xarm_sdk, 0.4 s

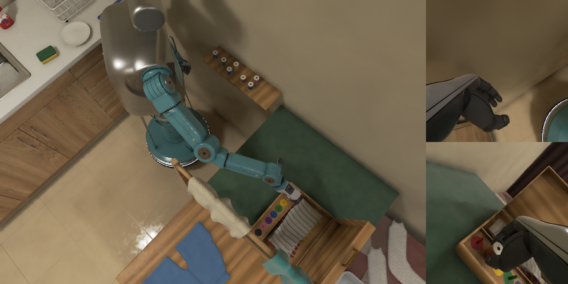R 488 -704 851, 4 -6 -100, 64 -76 7, 20, tips 15 28 124, 21 63 125, 4 62 125. L 163 293 513, -26 -21 -94, -72 -60 34, 30, tips 15 -24 124, 21 -69 125, 4 -69 125. Base. Camera 161 -876 2226, 4 35 -94, 97 -25 -6
right.set_servo_cartesian([487.8, -704.1, 850.6, 175.8, 0.3, 40.1])
right.set_gripper_position(174)
right.move_thumb(15.1, 27.7, 124.5)
right.move_index(20.8, 62.8, 125.5)
right.move_middle(4.4, 62.0, 125.3)
left.set_servo_cartesian([162.6, 293.4, 512.5, 160.3, 0.4, -50.3])
left.set_gripper_position(264)
left.move_thumb(15.1, -24.4, 124.1)
left.move_index(20.9, -69.3, 125.5)
left.move_middle(3.7, -69.2, 125.4)
base.move(0.0, 0.0, 0.0)

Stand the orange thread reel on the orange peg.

right.set_servo_cartesian([487.7, -703.9, 849.7, 176.2, 0.0, 40.1])
right.set_gripper_position(172)
right.move_thumb(15.1, 26.7, 124.5)
right.move_middle(4.3, 62.1, 125.4)
left.set_servo_cartesian([162.6, 293.4, 512.7, 160.3, 0.4, -50.3])
left.set_gripper_position(265)
left.move_thumb(15.2, -24.2, 124.1)
base.move(-0.1, -0.1, 0.0)
